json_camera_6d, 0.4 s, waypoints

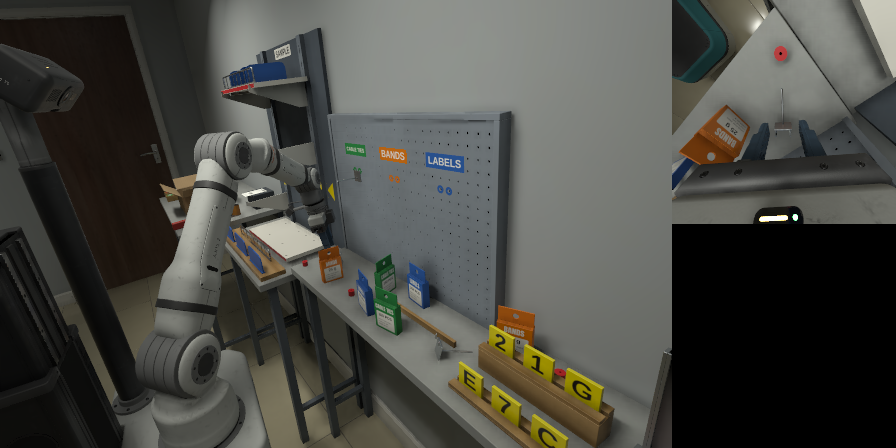R -21 70 1178, 30 90 31, 13 -36 92, 42. Base. Camera 543, -13 -93 -35
{"arm": {"position": [-0.021, 0.070, 1.178], "rotation": [-0.946, 0.236, 0.223, 0.127, -0.361, 0.924], "gripper": 0.042}, "base": [0.000, 0.000, 0.000]}

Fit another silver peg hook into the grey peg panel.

{"arm": {"position": [-0.012, 0.119, 1.193], "rotation": [-0.936, 0.211, 0.280, 0.191, -0.361, 0.913], "gripper": 0.014}, "base": [0.000, 0.000, 0.000]}
